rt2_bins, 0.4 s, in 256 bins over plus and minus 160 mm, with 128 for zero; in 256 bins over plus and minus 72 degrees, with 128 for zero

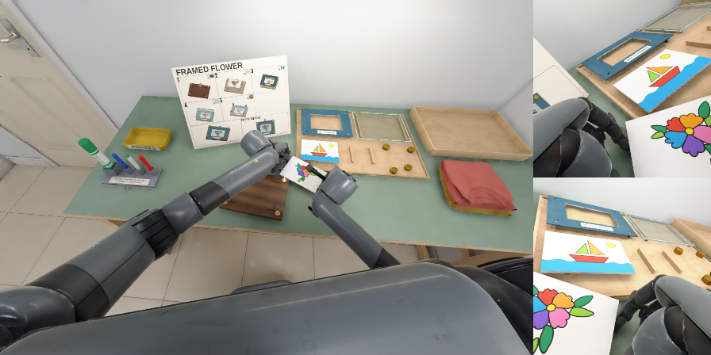R 463 -278 776, 19 18 -97, 60 -80 -3, 17, tips 15 23 123, 26 69 125, 6 44 75, -13 40 67. L 576 -149 777, -16 -21 -96, -87 50 3, 17, tips 15 -23 123, 26 -70 125, 6 -44 75, -13 -40 67. Base. Head -9 57. Camera 119 -11 1410, 54 -8 -84, -16 -99 0

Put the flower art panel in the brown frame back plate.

0 129 129 130 128 128 129 208 129 128 129 128 129 129 128 128 128 128 128 128 127 127 129 128 128 128 209 129 128 128 128 128 128 128 128 128 128 128 128 128 128 128 128 128
